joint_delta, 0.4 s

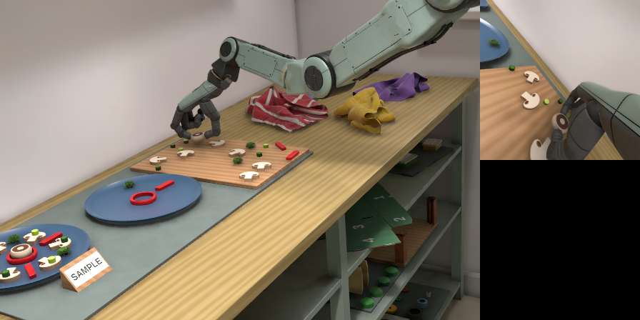R joints 20 52 47 25 -70 -44, 838 -172 37, 2 0 -100, 93 36 2, 21, tips 22 26 129, 23 81 131, 8 52 83, -13 50 73. Torso joints 603. Base. Camera -275 1278 627, 53 -78 -34, -84 -53 -10

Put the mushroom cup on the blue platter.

R457443660467422583497t500501499i501496498r500500500 B500500500
